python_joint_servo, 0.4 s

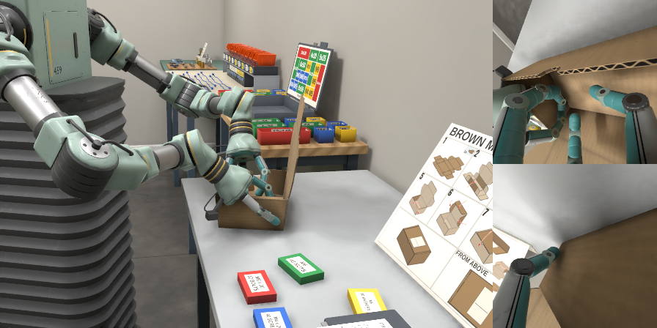R joints 51 26 -79 98 31 -72 -5, 602 -55 33, 73 20 -65, -28 96 -3, 16, tips 0 -34 152, 5 -5 138, -5 -5 137. L joints 50 24 -59 91 87 -81 -1, 537 12 53, 18 -52 -83, -18 82 -55, 47, tips 0 32 147, 27 -16 146, -28 -16 146. Torso joints 363. Base. Camera 703 -1127 478, -14 95 -29, 99 15 2
right.servo_j([0.892, 0.459, -1.382, 1.707, 0.536, -1.260, -0.091])
right.gripper.move(0.016)
right.move_thumb(0.000, -0.034, 0.152)
right.move_index(0.005, -0.005, 0.138)
right.move_middle(-0.005, -0.005, 0.137)
left.servo_j([0.873, 0.424, -1.037, 1.593, 1.519, -1.409, -0.013])
left.gripper.move(0.047)
left.move_thumb(0.000, 0.032, 0.147)
left.move_index(0.027, -0.016, 0.146)
left.move_middle(-0.028, -0.016, 0.146)
torso.move(0.363)
base.move(0.000, 0.000, 0.000)

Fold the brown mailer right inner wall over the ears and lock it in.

right.servo_j([0.881, 0.461, -1.391, 1.700, 0.540, -1.262, -0.090])
right.gripper.move(0.027)
right.move_thumb(0.000, -0.033, 0.152)
right.move_index(-0.015, -0.009, 0.123)
right.move_middle(0.013, -0.007, 0.125)
left.servo_j([1.052, 0.299, -1.188, 1.380, 1.656, -1.679, 0.106])
left.gripper.move(0.016)
left.move_thumb(0.000, 0.016, 0.147)
left.move_index(0.012, -0.007, 0.146)
left.move_middle(-0.011, -0.007, 0.147)
